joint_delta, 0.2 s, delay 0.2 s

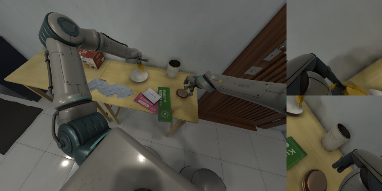R joints 124 11 41 94 82 29 -140, 592 32 848, 7 -9 -99, 80 60 0, 78, tips 15 1 122, 24 94 122, 6 94 123, -8 31 78, -18 32 70. L joints 138 47 5 96 41 33 -86, 623 445 836, 18 10 -98, -87 -45 -21, 0, tips 20 -41 121, 21 -56 121, 5 -29 74, -8 -26 67, -19 -29 66. Torso joints 728. Camera 108 41 1370, 44 31 -84, 58 -82 0

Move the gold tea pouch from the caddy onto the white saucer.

R498500500498502500497500t500500500i500500501m500500500r500499499l500500500 L486593507627152675652500t502491496i499511496m500500500r499500502l502500499
